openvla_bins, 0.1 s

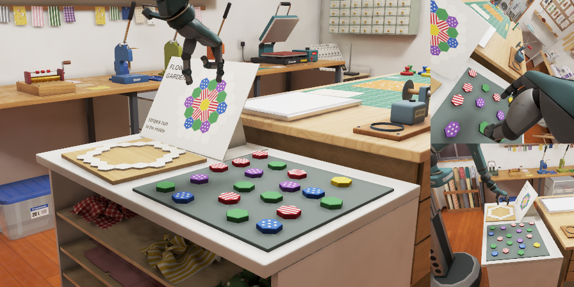R -25 -151 1107, 1 97 26, 88 -13 45, 40, tips 15 9 124, 15 84 125, 6 43 74. Base. Camera 399, -1 -97 -25

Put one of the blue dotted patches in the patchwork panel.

146 121 130 128 130 130 106 128 128 128 128 128 128 128 128 128 128 128 128
